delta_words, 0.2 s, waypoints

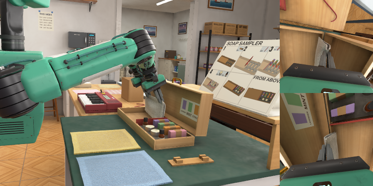R 118 249 1228, 41 90 16, -84 44 -32, 4. L 58 250 1385, 41 90 15, 84 -44 31, 5. Base. Camera 379, 1 17 98, 100 -5 0

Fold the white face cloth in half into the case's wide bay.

R down 4 tipleft 1 close 2 L down 5 tipleft 1 close 1 B500500500
